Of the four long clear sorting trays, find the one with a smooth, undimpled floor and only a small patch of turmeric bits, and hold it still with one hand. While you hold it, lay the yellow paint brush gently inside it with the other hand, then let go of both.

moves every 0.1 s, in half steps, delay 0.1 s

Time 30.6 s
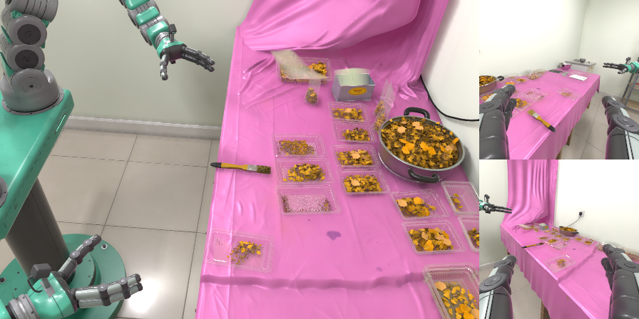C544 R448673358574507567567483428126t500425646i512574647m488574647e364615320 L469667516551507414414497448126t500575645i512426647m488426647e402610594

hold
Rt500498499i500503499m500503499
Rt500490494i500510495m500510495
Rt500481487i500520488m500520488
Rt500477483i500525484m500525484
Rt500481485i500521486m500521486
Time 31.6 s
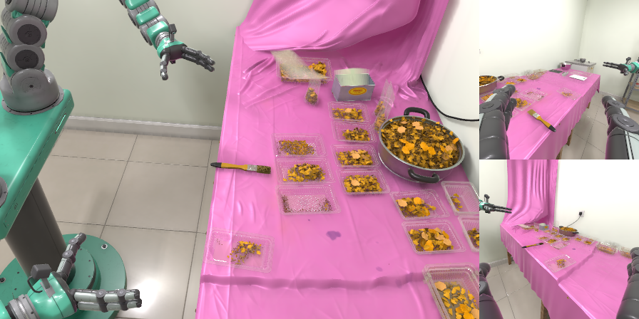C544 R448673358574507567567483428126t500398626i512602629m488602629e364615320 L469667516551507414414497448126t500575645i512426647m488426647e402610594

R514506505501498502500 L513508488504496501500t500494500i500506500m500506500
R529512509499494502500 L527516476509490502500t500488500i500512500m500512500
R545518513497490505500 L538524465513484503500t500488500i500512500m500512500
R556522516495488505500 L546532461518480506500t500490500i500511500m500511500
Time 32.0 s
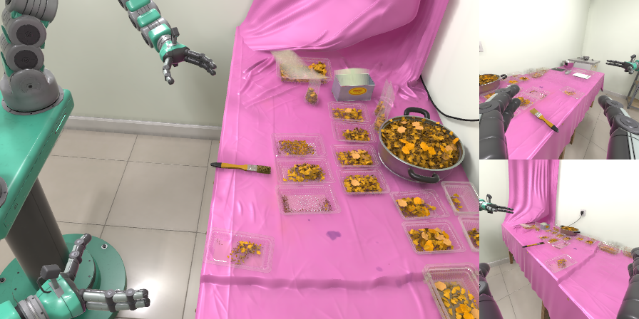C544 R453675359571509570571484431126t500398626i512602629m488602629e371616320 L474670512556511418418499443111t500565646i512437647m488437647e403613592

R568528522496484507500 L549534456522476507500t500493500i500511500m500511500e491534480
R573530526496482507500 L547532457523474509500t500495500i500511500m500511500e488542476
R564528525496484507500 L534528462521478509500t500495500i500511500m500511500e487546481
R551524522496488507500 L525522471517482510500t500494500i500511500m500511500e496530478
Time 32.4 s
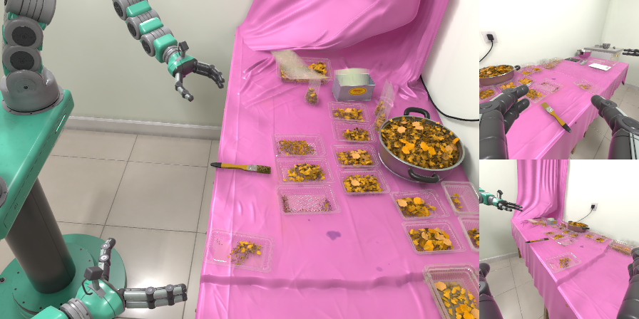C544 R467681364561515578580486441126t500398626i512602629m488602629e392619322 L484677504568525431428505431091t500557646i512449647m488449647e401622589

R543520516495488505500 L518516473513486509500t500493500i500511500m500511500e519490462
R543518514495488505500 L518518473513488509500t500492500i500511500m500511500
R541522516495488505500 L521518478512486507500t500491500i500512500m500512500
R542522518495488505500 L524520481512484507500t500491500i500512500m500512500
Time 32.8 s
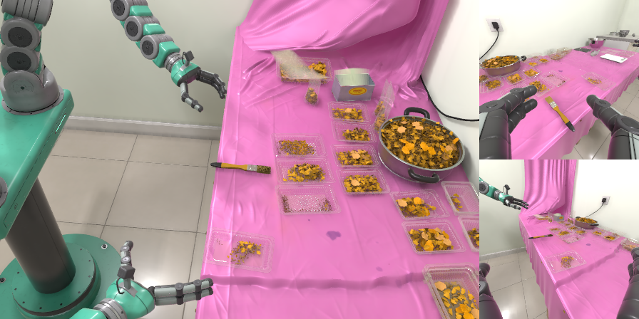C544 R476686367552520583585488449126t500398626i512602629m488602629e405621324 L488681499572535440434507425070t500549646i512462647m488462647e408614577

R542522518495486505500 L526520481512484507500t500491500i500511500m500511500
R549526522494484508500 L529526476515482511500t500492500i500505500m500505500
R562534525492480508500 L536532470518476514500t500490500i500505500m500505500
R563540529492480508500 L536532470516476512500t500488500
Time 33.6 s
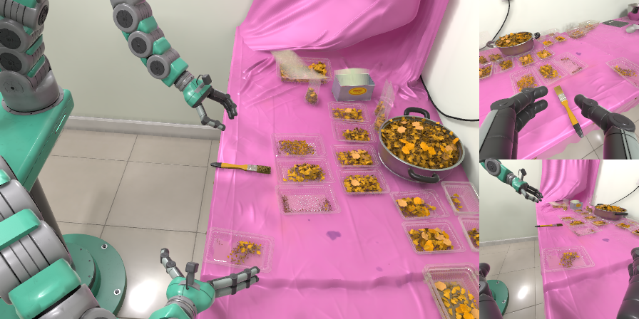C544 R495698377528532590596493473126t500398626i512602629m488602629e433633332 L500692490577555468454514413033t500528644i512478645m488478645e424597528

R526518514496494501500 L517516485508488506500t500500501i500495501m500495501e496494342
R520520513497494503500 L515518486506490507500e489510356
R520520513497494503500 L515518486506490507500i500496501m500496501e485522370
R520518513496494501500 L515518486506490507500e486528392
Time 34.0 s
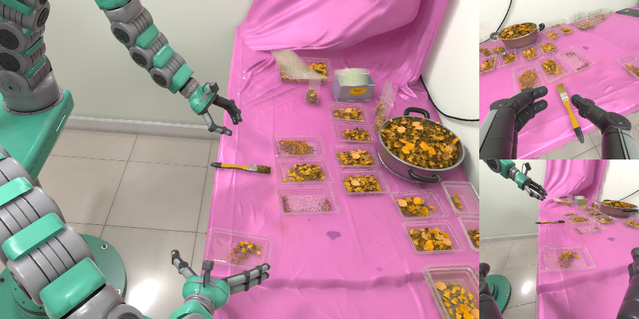C544 R499701379523534591597494477126t500398626i512602629m488602629e438636334 L503695488576559475458515410036t500527645i512474646m488474646e423596506

R521518515496494501500 L517520485506490507500e488530408
R526528522496492501500 L526534481507484511500e497542410
R533540531495490503500 L533550475510480516500e508550413
R529546534497492503500 L536558472510480514500e516554428
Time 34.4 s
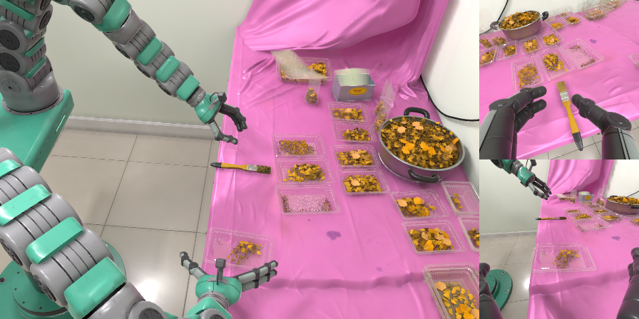C544 R505708384516538591599495484126t500398626i512602629m488602629e446644337 L509703484573567486466517407037t500528645i512473646m488473646e422605482

R521542532498494501500 L530560480507484511500e519556447
R513534526 L522552488e513556463
R508530523 L515542496e506550476
R503518512 L508528498e503534487
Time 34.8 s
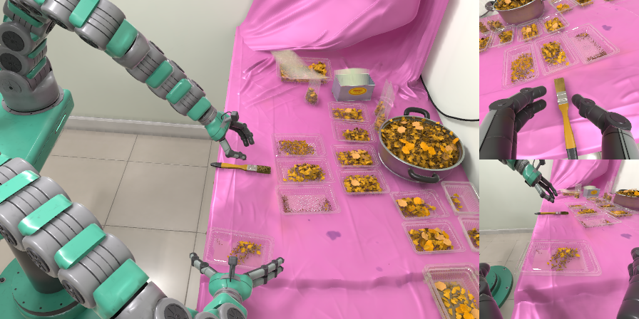C544 R508715389513539591599495488126t500398626i512602629m488602629e450650340 L513712481570571493472518406037t500528645i512473646m488473646e425613475

Le500514494
L500500500500500500500
hold
L500500500
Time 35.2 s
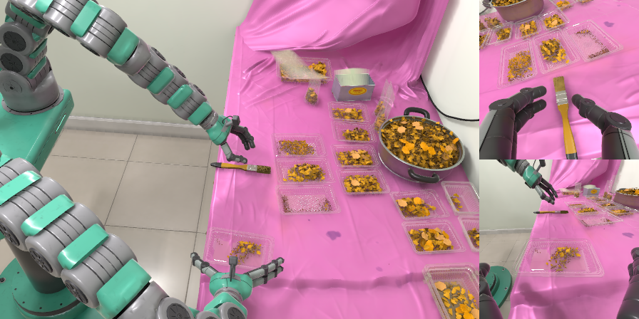C544 R508716390514539591599495487126t500398626i512602629m488602629e450652341 L514715481570571493472519406037t500528645i512473646m488473646e426617474

R501502502 L500504500
R501514510 L504520501
R501530520 L510540499e503550487
R502538524 L515552500
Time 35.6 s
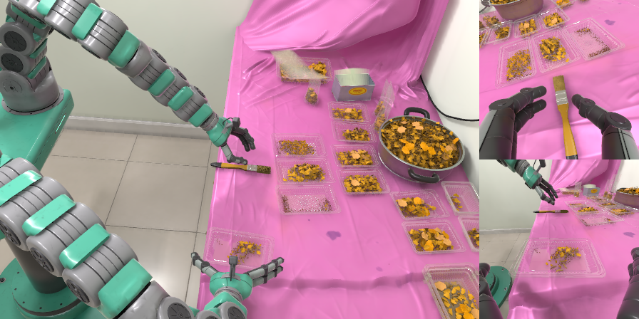C544 R508719392514539591599495487126t500398626i512602629m488602629e451653342 L515719481570571493472519406037t500528645i512473646m488473646e427622473

R502536524498502501500 L512554499
R503528520 L509546502
R502520516500500500500 L506534500
R501512510 L504518499
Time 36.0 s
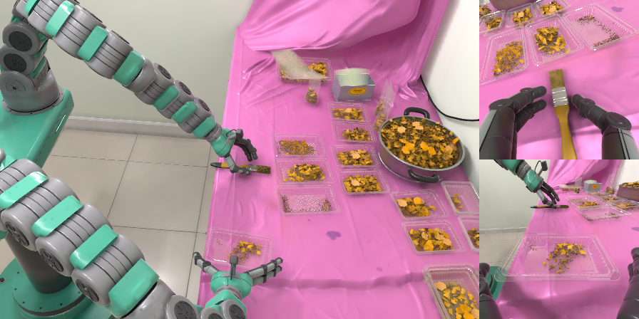C544 R509725396514539591599495487126t500398626i512602629m488602629e453657345 L517728481570571493472518406036t500527645i512473646m488473646e428632472

hold
Lt500503501
hold
Rt500502502i500498502m500498502 Lt500501501i500502500m500502500
R501502498t500505504i500494503m500494503 Lt500495501i500507500m500507500
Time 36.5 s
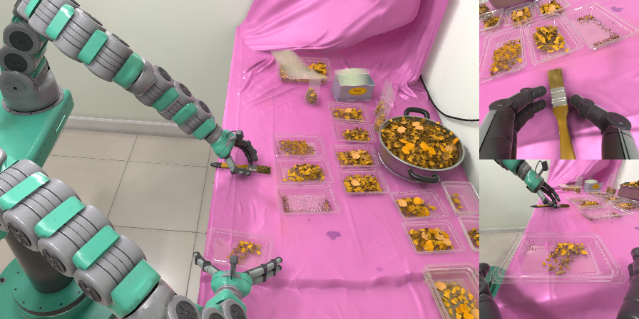C544 R509726397514539591599495487126t500398626i512602629m488602629e453657345 L517728481570571492472517406035t500526644i512473646m488473646e427632472

R501502496t500505504 L501510502t500491501i500511500m500511500
Rt500505504i500496502m500496502 Lt500490501i500511500m500511500
Rt500502502i500501500m500501500 L503510505t500498500i500501500m500501500
Rt500504503i500501500m500501500 Lt500495498i500503499m500504499
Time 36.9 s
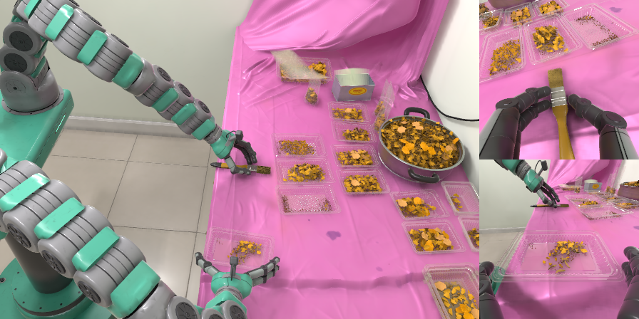C544 R509726396514539591599495487126t500402629i512595633m488596633e453658344 L517728481570571492472517406022t500520645i512482646m488481646e427632472

R500502500t500505503i500498502m500498502 Lt500495498i500502499m500504499
Rm500496503 Li500504499
Ri500497502m500494504
hold
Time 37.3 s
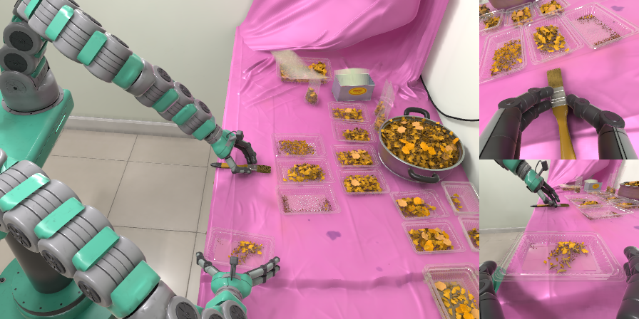C544 R509726396514539591599495487126t500404631i512595634m488598632e453658344 L517728481571570493472518406019t500519645i512485646m488481646e427633472

L501506502
L500496500
L501482496
L502462483500498500500m500506499
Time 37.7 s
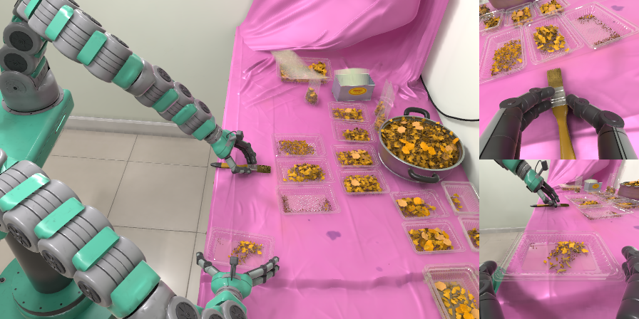C544 R509726396514539591599495487126t500404631i512594635m488596633e453658345 L517727481570571493472519406018t500518645i512486645m488480646e427631472

L502448467500496500500t500499500i500499500m500505499
Rt500502502 L503446439500494500500e482456470
L504450418500492500500e481464459
L504460406502488499500m500504499
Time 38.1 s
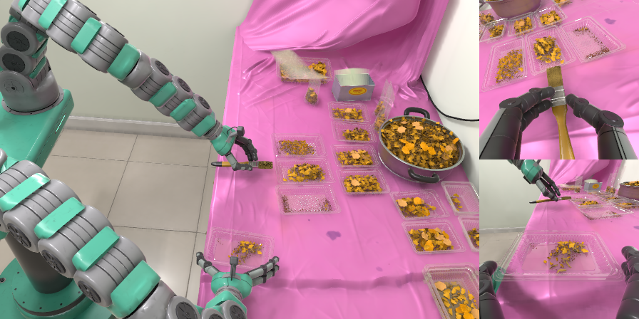C544 R509726396514539591599495487126t500404631i512594635m488596633e453658344 L518718472570571495475518405019t500519645i512485645m488481647e424622466

Rt500503502i500499500 L505472400499486498500
Ri500499501m500496503 L505482393499486498500
L503490394501488498500e510496450
L505492393501488498500t500496499m500505499
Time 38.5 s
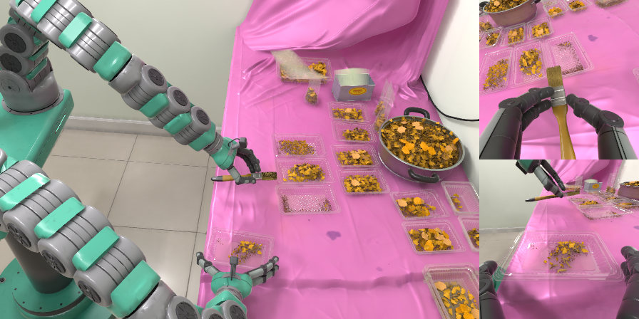C544 R509726396514539591599495487126t500405631i512593635m488595633e453658345 L519712451571571502484519403019t500519645i512485645m488481647e425619457

Ri500499500 L505496393499486498500i500501500
L503504394499486498500t500495498m500506498
L503506394499488496500t500495498i500502500m500507498
Rm500496502 L504512396499490496500
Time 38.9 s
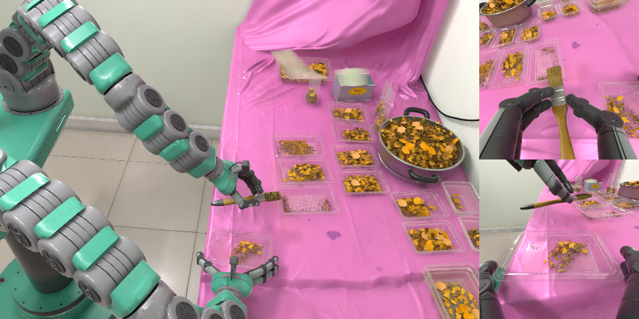C544 R509726396514539591599495487126t500405631i512592635m488595634e453658345 L520712430571570509494519402018t500518645i512485645m488481647e429623445

L505512401499492498500
L503518417499494498500t500495499i500501500m500508498e510558460
Rt500503502i500499500 L502516429499496498500
L501516442499498498500
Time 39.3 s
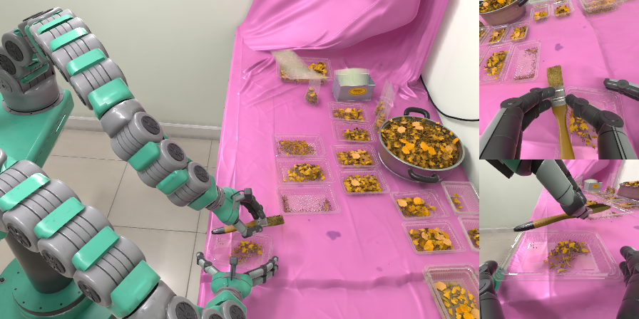C544 R509726396514539591599495487126t500405631i512592635m488594634e453658345 L521714412570570514501519402017t500518645i512487645m488481647e432634436

Rt500504503i500498501m500496503 L502512454
Rt500503502i500500501m500496502 L502512475
Rt500502502i500501500 Lt500497499i500499500m500506498
Rm500497502 Lt500498499i500498500
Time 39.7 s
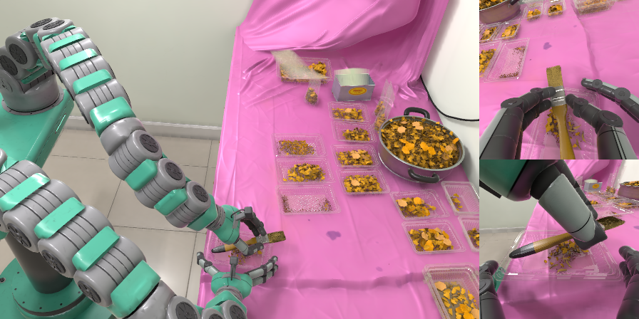C544 R509726396514539591599495487126t500406632i512591636m488593634e453658345 L521717404571569514501519402017t500518645i512487645m488481647e433639434

Rt500501501i500501499m500498501
Ri500502499m500500501 L500502500m500505498
Rt500501501 L500510500
Ri500502499m500500501 L501522502
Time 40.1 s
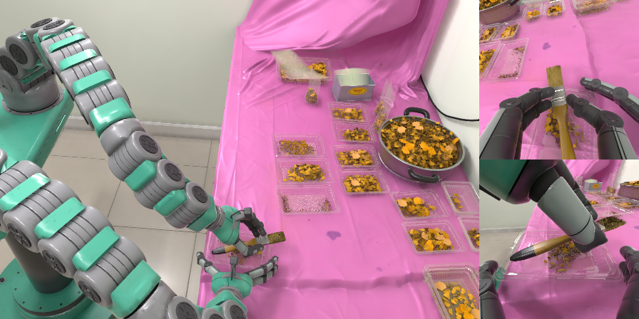C544 R509726396514539591599495487126t500405632i512593635m488594634e453658344 L521717404571569514501519402019t500519645i512485645m488481647e433639434

Ri500499500m500498501 L501528502
Rt500504502i500497501m500495502 L501528502500502500500
Rt500504503m500495503 L500524500
Rt500503502m500496502 L500520500
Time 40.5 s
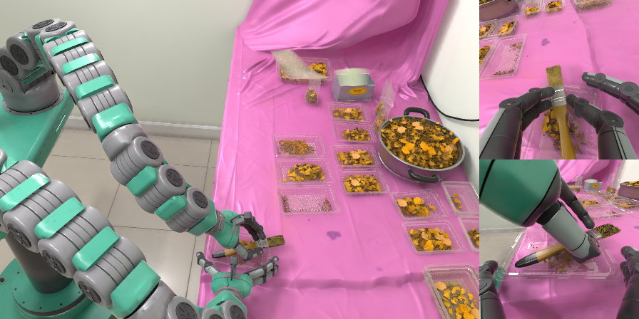C544 R509726396514539591599495487126t500405632i512592635m488594634e453658344 L521721404571569514501519402019t500519645i512485645m488481647e433642434

L499516498
Ri500501500m500497502 L500512500
Rt500501501i500502499
Rm500498501
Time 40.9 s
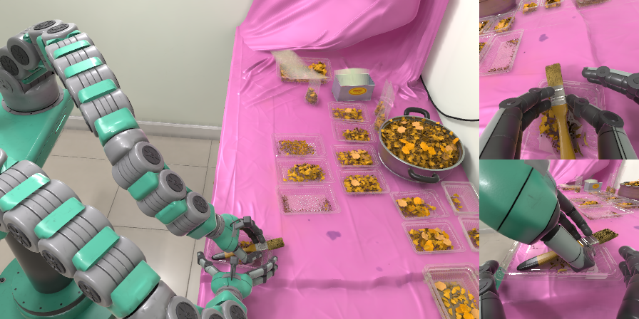C544 R509726396514539591599495487126t500406632i512591636m488593634e453658344 L521725404571569514500519402019t500519645i512485645m488481647e434645434

Rm500498501 Lt500496499i500501500m500506498
Ri500501499m500499501 Lt500495499
hold
hold
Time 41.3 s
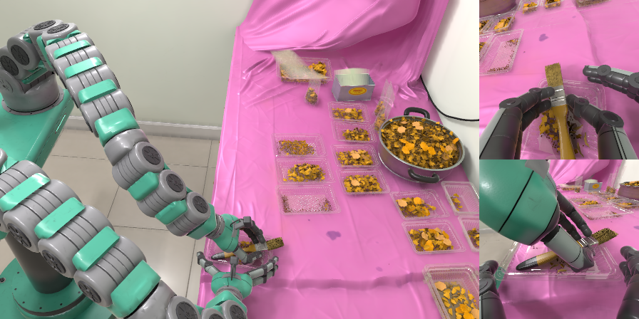C544 R509726396514539591599495487126t500405632i512592635m488594633e453658345 L521725404571569514500519402018t500519645i512486645m488481647e434645434

hold
Rm500498501
hold
Lt500498499m500503499
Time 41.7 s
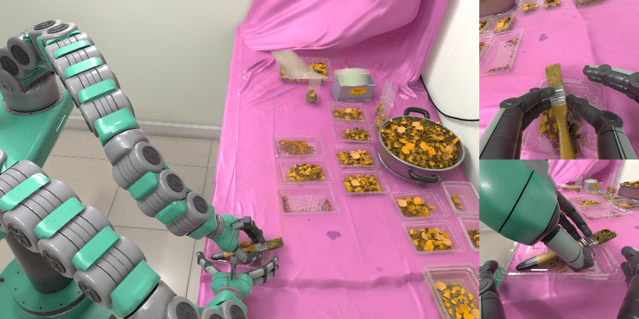C544 R509726396514539591599495487126t500405632i512593634m488595633e453658344 L521725404571569514500519402018t500519646i512486645m488481647e434645434

Lt500501500m500501500
Li500499500m500499500
Lt500502500i500498500m500498500
Lt500502500i500497500m500497500
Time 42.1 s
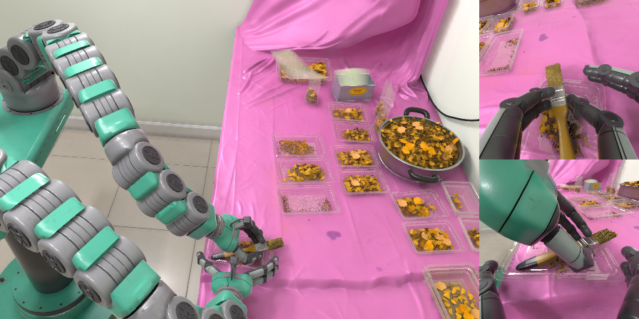C544 R509726396514539591599495487126t500405632i512593634m488594633e453658345 L521725404571569514500519402019t500520646i512486645m488480647e434645434

Lt500503500i500496500m500497500
Lt500506500i500492501m500495500
Lt500505500i500492501m500497500
hold
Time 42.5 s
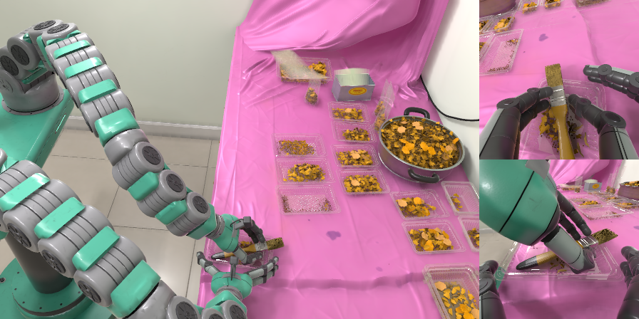C544 R509726396514539591599495487126t500405632i512593634m488594633e453658345 L521725404571569514500519402029t500524646i512480646m488476647e434645434

hold
L500492500
L498478501
L495460503
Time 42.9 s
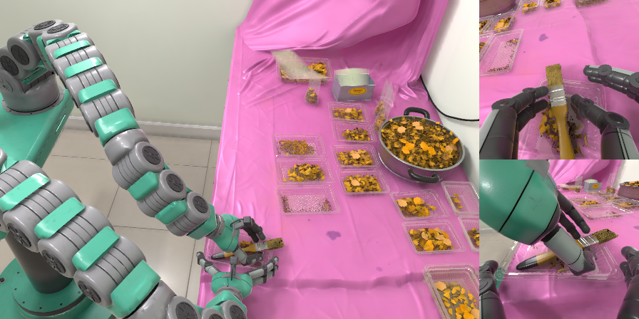C544 R509726396514539591599495487126t500405632i512593634m488594634e453658345 L521725404571569514500519402034t500526646i512476646m488475647e434644434

L487446507
L477432514
L463420524
L451424535
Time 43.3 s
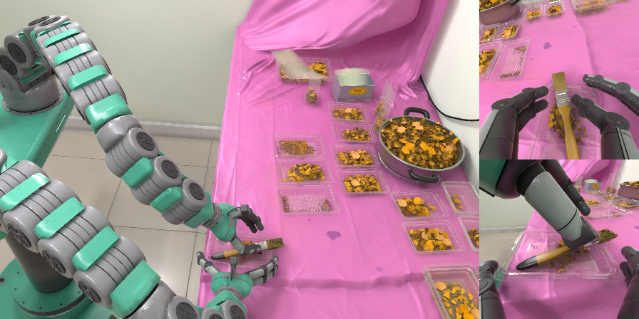C544 R509726396514539591599495487126t500405632i512593634m488594634e453658344 L518712406571569513500518402034t500526646i512476646m488475647e427629435

L446426539
L446438537e446418508
L445452535e453430508
L452462529
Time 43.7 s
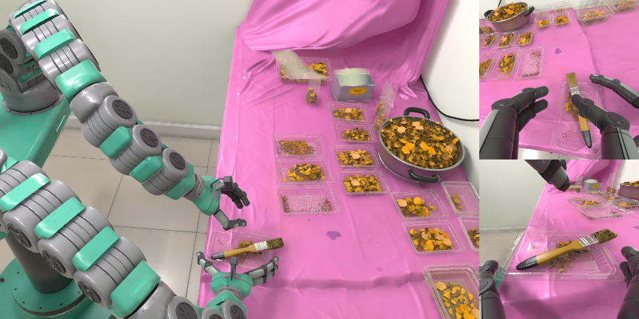C544 R509726396514539591599495487126t500405632i512593634m488594634e453658344 L509699413572568512500518402034t500526646i512476646m488475647e417616437

L461470527
L472480520
hold
hold
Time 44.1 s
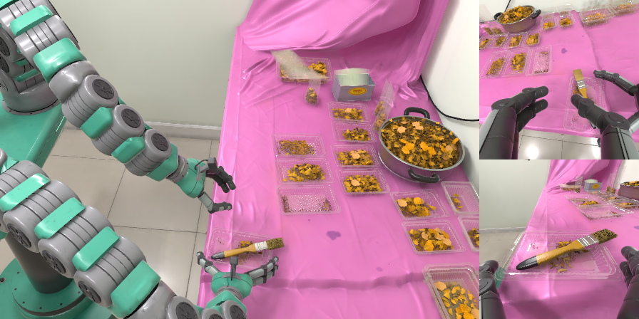C544 R509726396514539591599495487126t500405632i512593634m488594634e453658344 L500693419572569513500518402034t500527646i512476646m488475647e409606439

L501500502
hold
hold
hold
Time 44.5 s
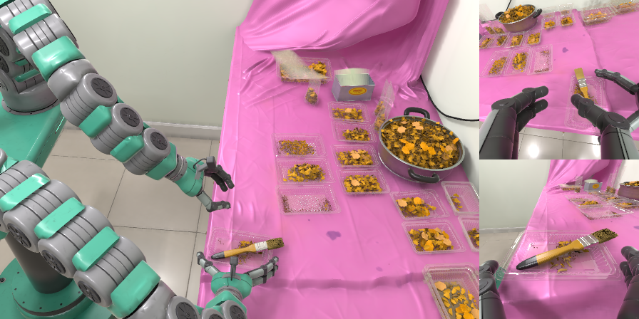C544 R509726396514539591599495487126t500405632i512593634m488594634e453658344 L500693419571569513500519402034t500527646i512476646m488475647e409606439

hold
Rt500501500
Rt500499500m500501500
Rt500498499i500502499m500502499
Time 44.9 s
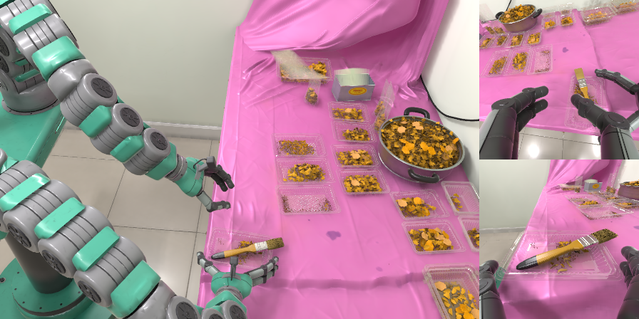C544 R509726396514539591599495487126t500405632i512593634m488594634e453658345 L500693419571569514500519402034t500527646i512476646m488475647e409606439

Rt500498498i500503498m500503498
R500500500t500498497i500504498m500503498
Rt500495495i500506496m500505496
Rt500494495i500507496m500508495
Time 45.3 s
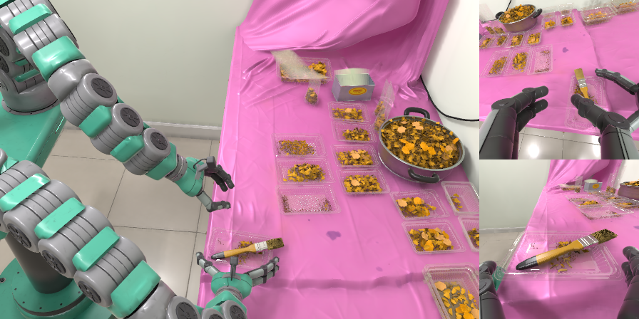C544 R509726396514539591599495487126t500403630i512596633m488597632e453658345 L500693419571569514500519402034t500527646i512476646m488475647e409606439

Ri500506496m500508494
Rt500498498m500506496
Ri500501499m500501500
R498490494m500499501
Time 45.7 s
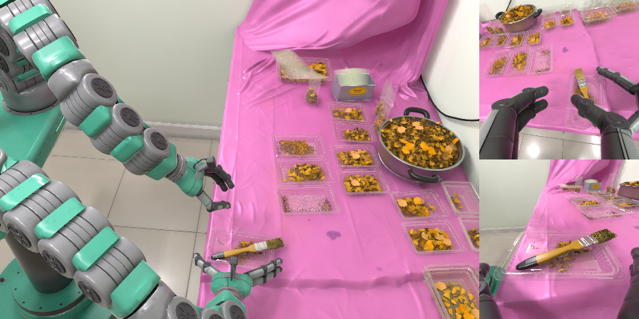C544 R509726396514539591599495487126t500398626i512602629m488604628e453658344 L500693419571569514500519402034t500527646i512476646m488475647e409606439

R496480486
R493466475
R489456468
R482448461
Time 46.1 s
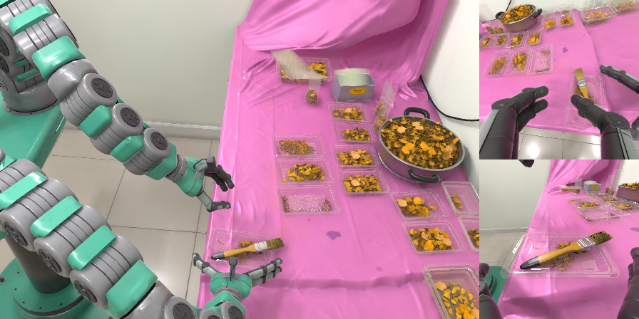C544 R508721392515539591599495486126t500398626i512601629m488602629e451653342 L500693419571569514500519402034t500527646i512476646m488475647e409606439

R476446457
R476448457
R475454461
R478462471
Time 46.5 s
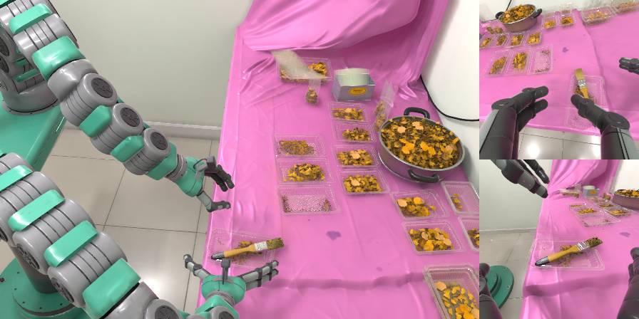C544 R504710384515539591599495486126t500398626i512601629m488603629e445644337 L500693419571569514500519402034t500527646i512476646m488475647e409606439

R481470476
R488482485
hold
hold
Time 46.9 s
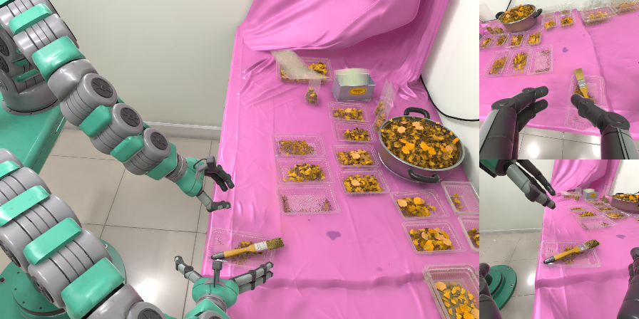C544 R500705380515539591599495486126t500398626i512601629m488603629e443641335 L500693419571569514500519402034t500527646i512476646m488475647e409606439

hold
hold
hold
hold
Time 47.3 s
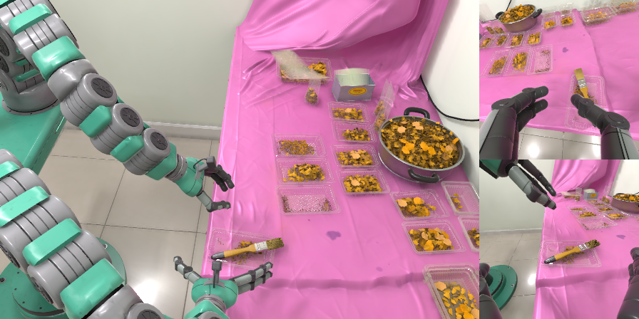C544 R500705380514539591599495487126t500398626i512601629m488603629e443641335 L500693419571569514500519402034t500527646i512476646m488475647e409606439

hold
hold
hold
hold
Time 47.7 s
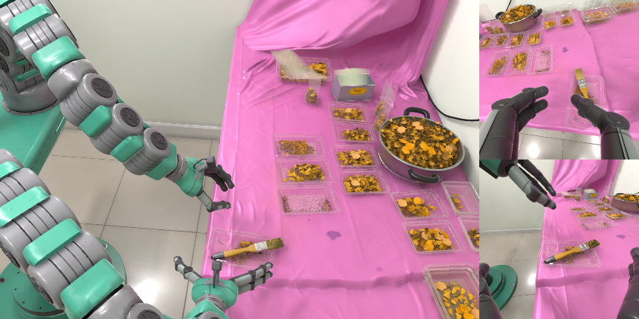C544 R500705380514539591599495487126t500398626i512601629m488603629e443641335 L500693419571569514500519402034t500527646i512476646m488475647e409606439

hold
hold
hold
hold
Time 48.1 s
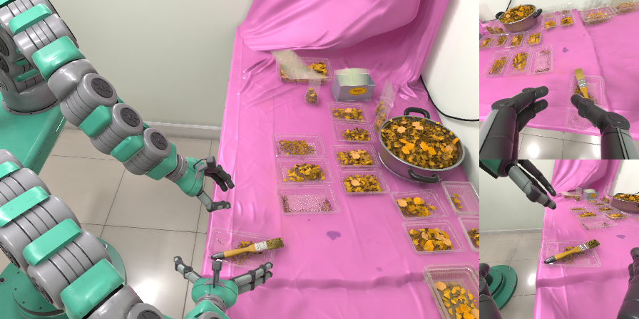C544 R500705380514539591599495487126t500398626i512601629m488603629e443641335 L500693419571569514500519402034t500527646i512476646m488475647e409606439

done
